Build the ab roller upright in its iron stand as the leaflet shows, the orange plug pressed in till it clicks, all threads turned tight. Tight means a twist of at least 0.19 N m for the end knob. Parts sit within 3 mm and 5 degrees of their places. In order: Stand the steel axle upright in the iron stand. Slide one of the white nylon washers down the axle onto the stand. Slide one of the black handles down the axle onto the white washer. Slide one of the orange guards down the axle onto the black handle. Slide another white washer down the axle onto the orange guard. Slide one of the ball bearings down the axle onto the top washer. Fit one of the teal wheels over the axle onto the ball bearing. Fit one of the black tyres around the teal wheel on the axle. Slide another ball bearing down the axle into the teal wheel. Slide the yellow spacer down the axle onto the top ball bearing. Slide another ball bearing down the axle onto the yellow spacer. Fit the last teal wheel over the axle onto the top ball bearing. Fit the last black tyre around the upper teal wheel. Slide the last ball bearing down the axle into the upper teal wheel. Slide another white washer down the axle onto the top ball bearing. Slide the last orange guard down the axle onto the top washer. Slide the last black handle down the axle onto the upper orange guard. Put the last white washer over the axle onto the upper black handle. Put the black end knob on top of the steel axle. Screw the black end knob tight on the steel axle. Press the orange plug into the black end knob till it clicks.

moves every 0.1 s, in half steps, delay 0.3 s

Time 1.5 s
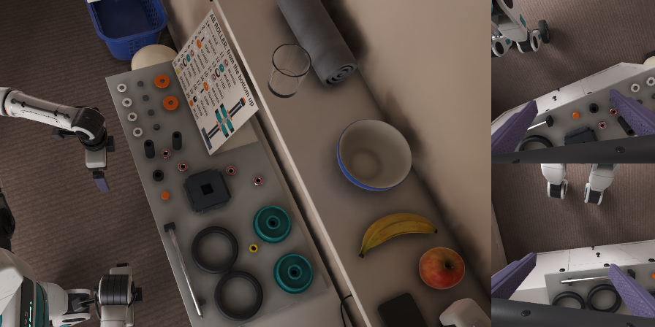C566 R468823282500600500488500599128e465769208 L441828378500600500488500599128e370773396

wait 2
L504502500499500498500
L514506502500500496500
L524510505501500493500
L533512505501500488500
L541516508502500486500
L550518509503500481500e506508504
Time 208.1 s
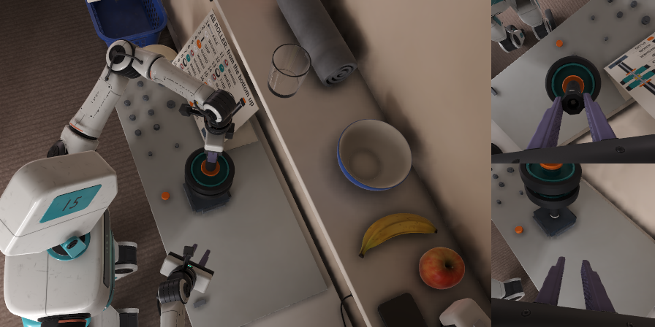C566 R513846324525579556592500460029e493770215 L518812387500600499522501598037e459765429

hold
hold
L500500500500500500514
hold
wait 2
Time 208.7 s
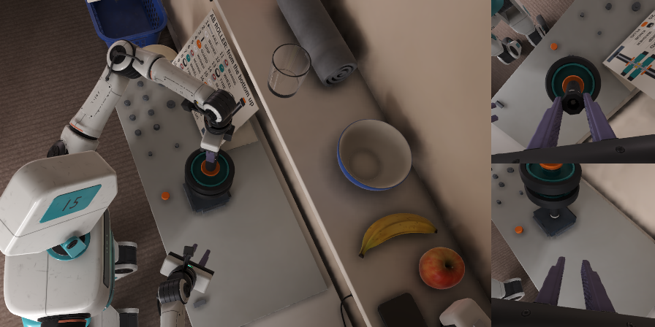C566 R513846324525579556592500460029e493770215 L518812387500600500528500596037e459765429

L500500500500494500500
L500500500500470500500
L500500500500442500500
L500500500500418500500e494488496
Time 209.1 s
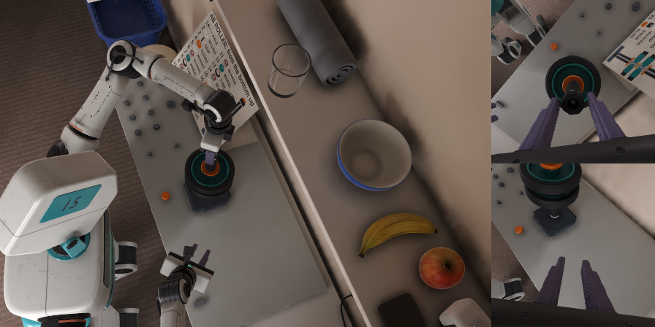C566 R513846324525579556592500460029e493770215 L518812387500600500526500597051e459765429

L500500500500400500500
L500500500500392500500e492484492
L500500500500390500500
L500500500500390500500
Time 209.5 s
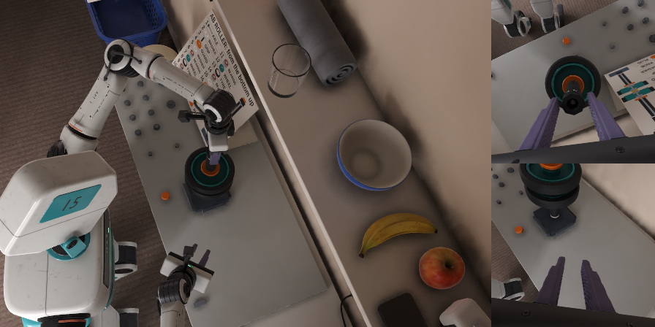C566 R513846324525579556592500460029e493770215 L518812387500600500468500595051e457762428

L500498500500390500500e491480491
L500498500500390500500
L500500500500390500500
L500500500500390500500e488480488
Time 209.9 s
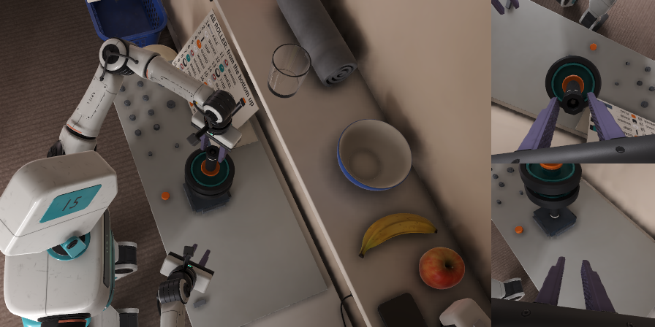C566 R513846324525579556592500460029e493770215 L518812387500600500408500540051e455758426

L500500500500390500500
L500500500500390500500e496494495
L500500500500390500500
L500502500500390500500e500500500
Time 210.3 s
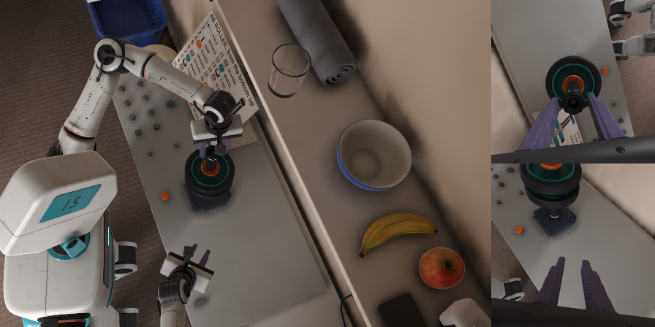C566 R513846324525579556592500460029e493770215 L518812387500600500409500458051e453753423

L500498500502390499500e501502502
L500500500502390499500e501502502
L500500500500390500500e501502502
L500500500500392500500e498500501
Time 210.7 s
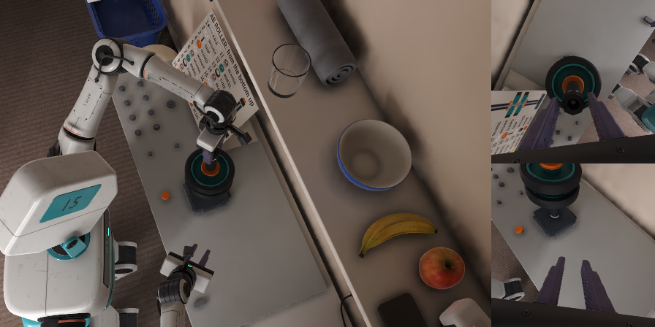C566 R513846324525579556592500460029e493770215 L518812387500600500481500402051e453753423

L500500500500392500500e501502502
L499500498500390500500e497498499
L500502500500392500500e498500501
L500500500500408500500
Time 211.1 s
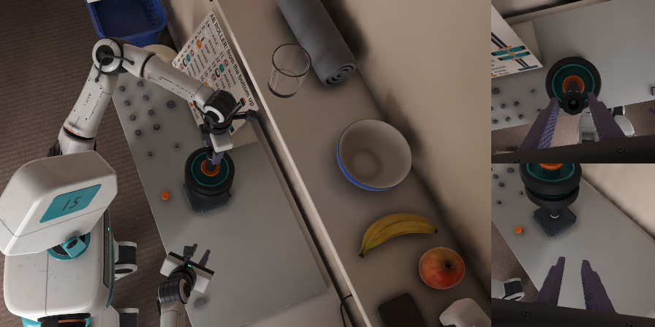C566 R513846324525579556592500460029e493770215 L518812387500600500551500414051e453753423

L500500500500428500500e499500498
L500498500500458500500
hold
hold
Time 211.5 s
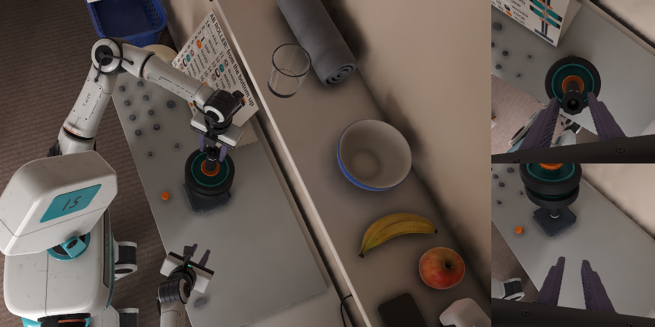C566 R513846324525579556592500460029e493770215 L518812387500600500594500467051e452752422

L500500500502502499473
hold
L500500500500500500500
hold
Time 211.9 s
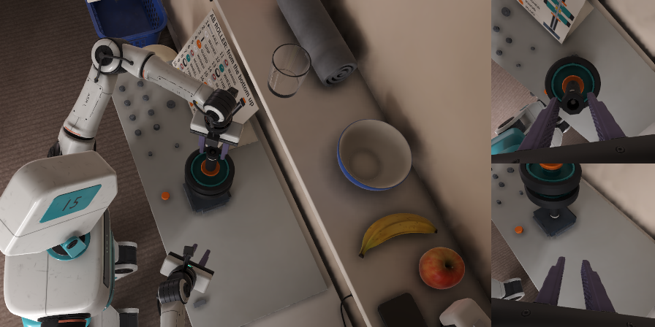C566 R513846324525579556592500460029e493770215 L518812387500600500596500473051e452752422

hold
hold
L500500500500506500500
L500500500500530500500
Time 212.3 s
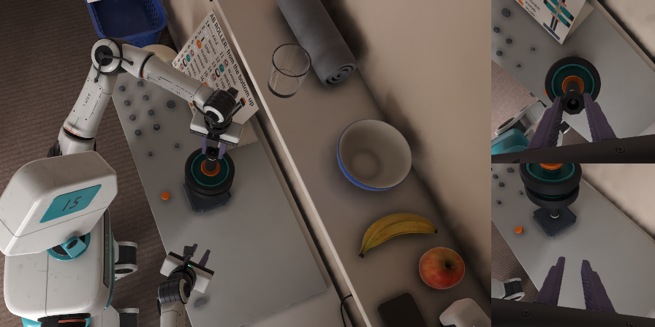C566 R513846324525579556592500460029e493770215 L518812387500600500596500473037e452752422

L500502500500558500500e509514511
L500502500500582500500
L500502500500600500500e513522514
L500502500500608500500
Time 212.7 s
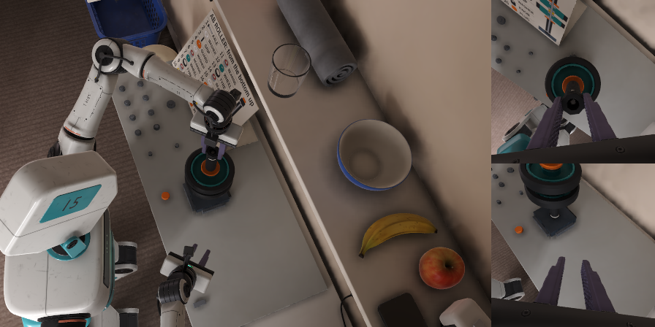C566 R513846324525579556592500460029e493770215 L518812387500600500587500451037e453754423

L500502500500610500500
L500502500500610500500e514522511
L500502500500610500500
L500502500500610500500e513522510
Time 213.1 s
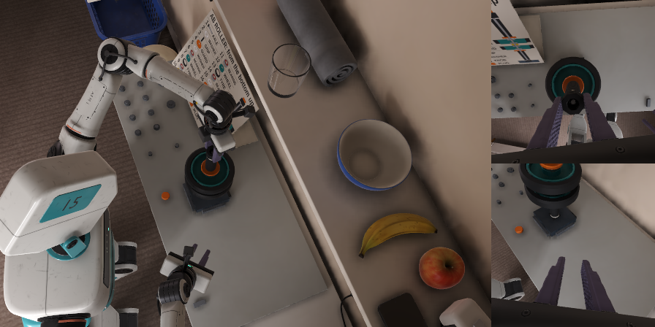C566 R513846324525579556592500460029e493770215 L518812387500600500527500404037e455758426

L500502500500610500500
L500502500500610500500
L500502500500610500500
L500502500500608500500
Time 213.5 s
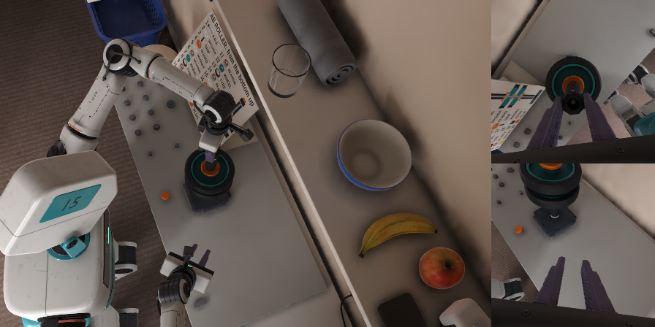C566 R513846324525579556592500460029e493770215 L518812387500600500438500422037e458763428

L500502500500606500500e499498498
L500502500500592500500
L500502500500572500500
L501502502500542500500
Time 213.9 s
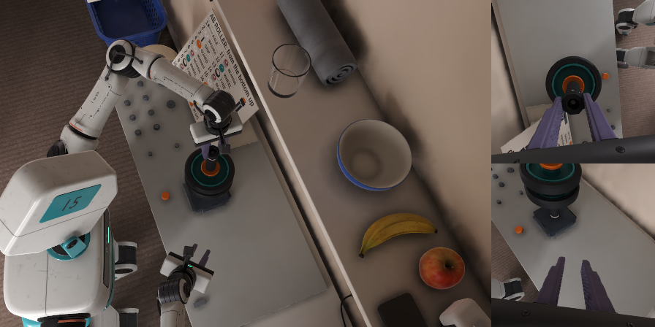C566 R513846324525579556592500460029e493770215 L518812387500600500402500482037e459764429

L501502502500516500500
hold
hold
L500502500500508500500
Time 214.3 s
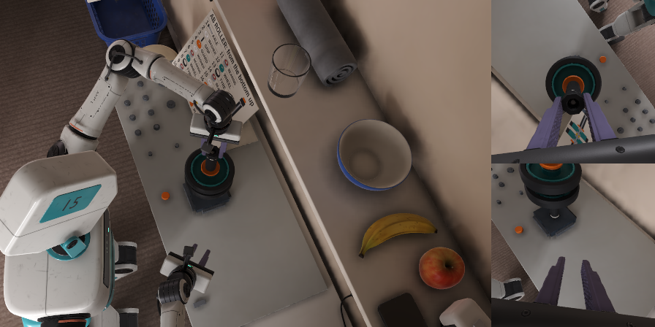C566 R513846324525579556592500460029e493770215 L518812387500600500401500516037e459764429

L500502500500516500500
L500502500500518500500
L500502500500516500500
L500502500500510500500
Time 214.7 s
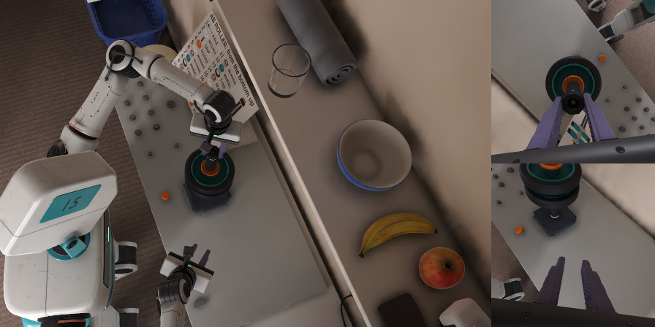C566 R513846324525579556592500460029e493770215 L518812387500600500402500521037e459764429

L500502500500506500500
hold
hold
L500502500500504500516
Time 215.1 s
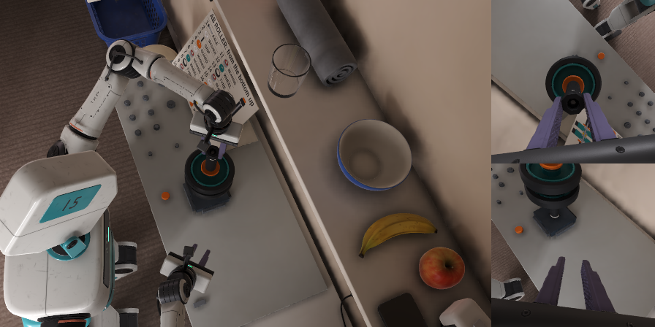C566 R513846324525579556592500460029e493770215 L518812387500600500404500527037e459765429

hold
hold
hold
hold
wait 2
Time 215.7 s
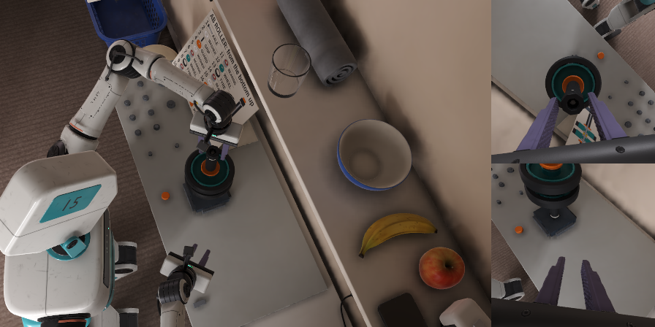C566 R513846324525579556592500460029e493770215 L518813387500600500404500528053e459765429

hold
L500480500
L499462498
L488450492502500499500
L474450485503500501493
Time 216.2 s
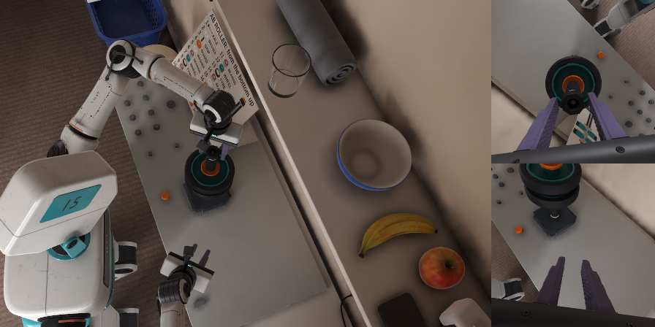C566 R513846324525579556592500460029e493770215 L518811387500600500404500528053e459764429

L448476473504502500500
L428508462505502498500
L412528456505500498500e471500517
L405538453503498501500e473504518
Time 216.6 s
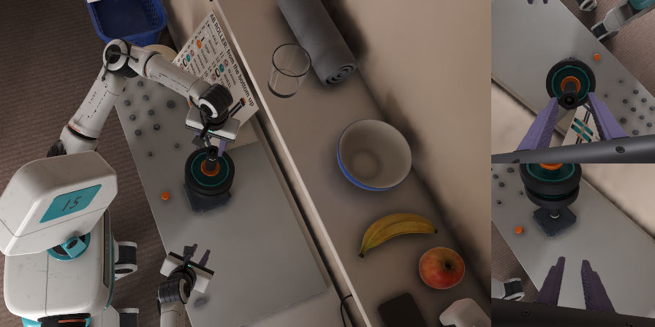C566 R513846324525579556592500460029e493770215 L512802383500600502404500529053e456759427

L408558460496492502500e469516529
L414576475486484504500
L430592496475476507500
L448602512466472508500
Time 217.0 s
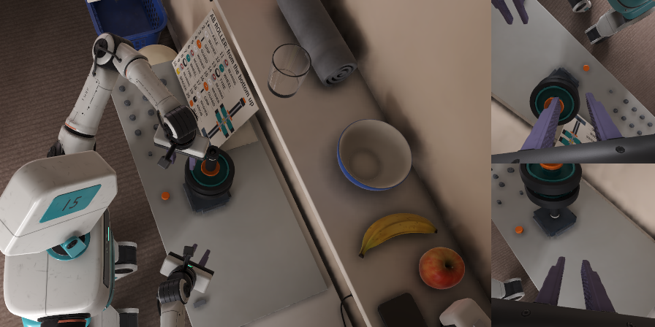C566 R513846324525579556592500460029e493770215 L493811374502600504404501527046e449760431

L463606521461468506500
L476608524460468504500
L487610521461470502500
L498610516462472499500
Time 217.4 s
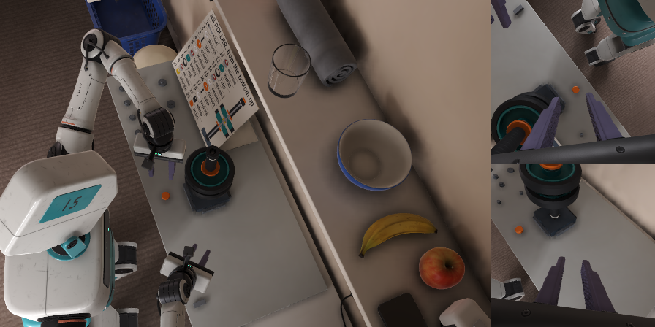C566 R513846324525579556592500460029e493770215 L481833375500598482400501506046e435780446

L509610509465476496500
L515610504467480495500
L519608498472484495500e441562485
L519600498478488495500e461546487
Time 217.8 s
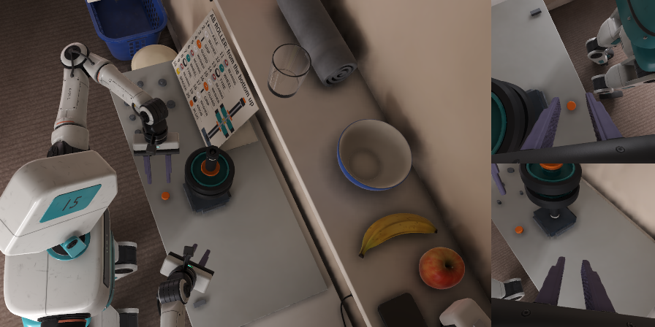C566 R513846324525579556592500460029e493770215 L480857379507589454401500485046e414809451

L513576501487492495500e480532489
L505550502e491518495
L503524501
hold
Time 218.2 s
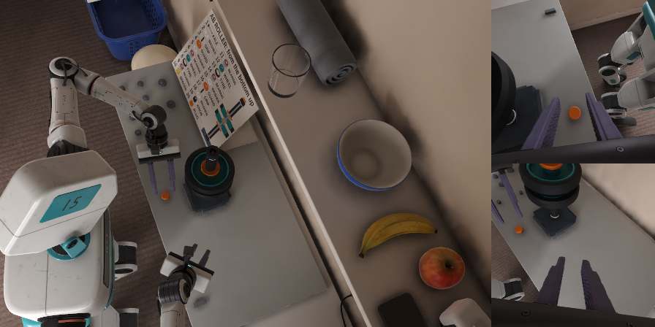C566 R513846324525579556592500460029e493770215 L483878378514579440403499476046e404819448

L501500502
hold
hold
L500508500
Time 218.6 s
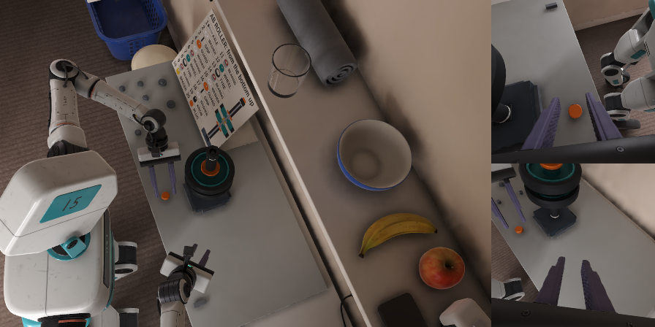C566 R513846324525579556592499460029e493770215 L483882379515579440403500475046e404820448

L500520500
L500532500
L500538500
L500532500
L501520502500500500460
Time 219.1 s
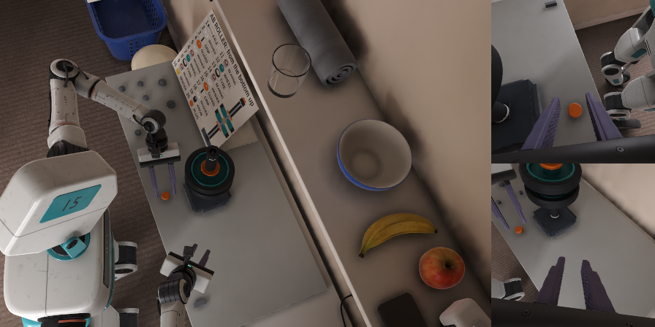C566 R513846324525579556592500460029e493770215 L483885378515579441403500476046e405819448

L501510502500500500460
L500504500500500500460
L500502500500500500465
hold
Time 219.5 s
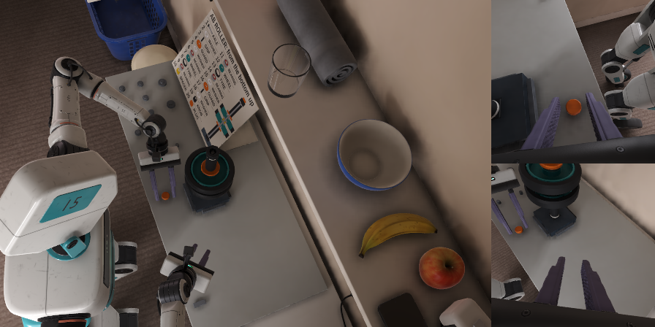C566 R513846324525579556592500460029e493770215 L483890379515579440403500476045e407818449

hold
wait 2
L500484500
L500464500500498500500
L497438499500496500500
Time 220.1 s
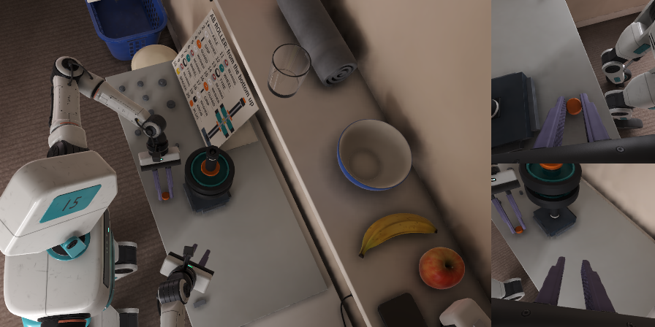C566 R513846324525579556592500460029e493770215 L483891379515579440403500476027e407818449

L496418502500494500500
L495402504500488500500
L495390504500482500500e477520488
L501384506498480501500e497504497
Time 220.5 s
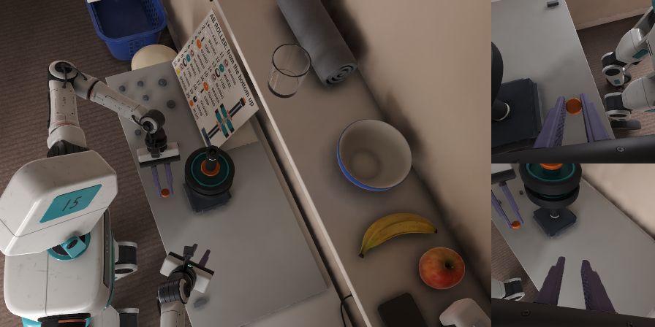C566 R513846324525579556592500460029e493770215 L483878379517579441404500472027e402823446

L510384509498480501500e517490508
L523386512498478501500e538472516
L534386513498476501500e543456523
L541388514498476501500
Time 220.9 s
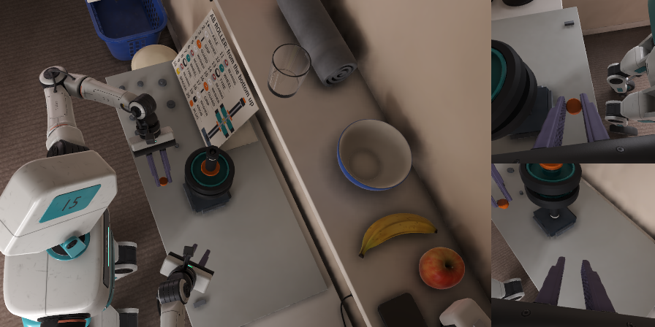C566 R513846324525579556592500460029e493770215 L484850381527579445410501456027e400825445

L546390515500476500500
L555394515500472500500
L561396514499470498500
L571400512499466498500
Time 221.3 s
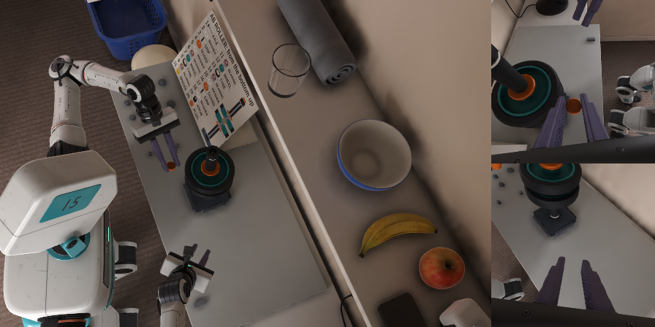C566 R513846324525579556592500460029e493770215 L492829384535579450418500442027e411812450

L577410510499462498500
L579430504499464498500
L572450501499470498500
L557480495499482498500e534460487
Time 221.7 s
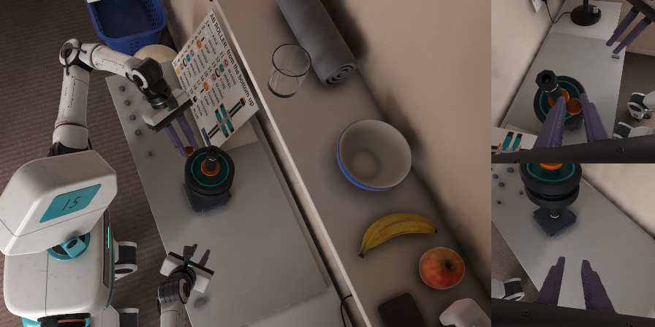C566 R513846324525579556592499460029e493770215 L507808387546579461436500423027e422792450

L536506488
L518510492501498497500
L505504498
hold
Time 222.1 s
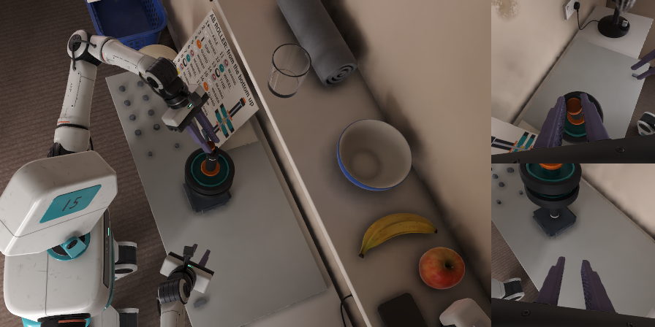C566 R513846324525579556592500460029e493770215 L519802386552579467447500415027e430782448

hold
L500510500
L500518500498500501500
L500520500
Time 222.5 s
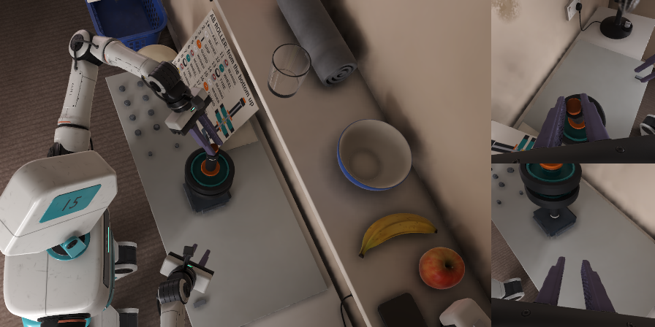C566 R513846324525579556592500460029e493770215 L520803386553579468448500415027e430782447

L500518500
L500522500
L500528500
L498532501
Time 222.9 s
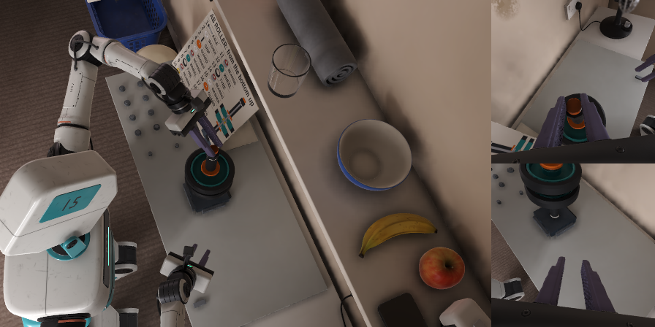C566 R513846324525579556592499460029e493770215 L520805386553578467448500415027e429783448

L501532502
hold
hold
L498520501
